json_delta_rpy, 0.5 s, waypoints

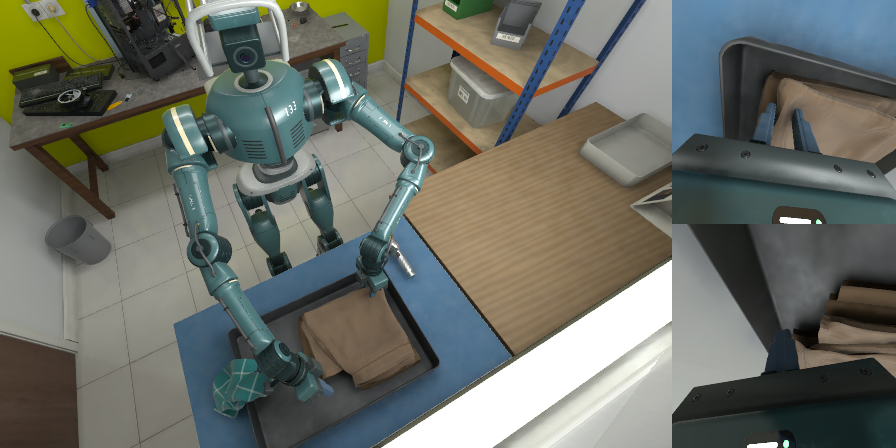R 723 -148 99, 46 37 -81, -87 0 -49, 0. L 523 95 67, 15 -9 -99, 99 0 15, 24. Base. Camera 822 -127 1021, -50 21 -84, 44 89 -4

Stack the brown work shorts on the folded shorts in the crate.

{"right": {"position": {"x": -0.1, "y": -0.2, "z": 0.1}, "rotation": {"roll": 0.0, "pitch": 0.0, "yaw": -0.1}}, "left": {"position": {"x": 13.4, "y": 1.7, "z": 51.2}, "rotation": {"roll": -2.3, "pitch": -2.7, "yaw": -0.4}, "grip": 0.20}, "base": {"forward": 0.1, "left": -0.1, "turn_left": 0.0}}
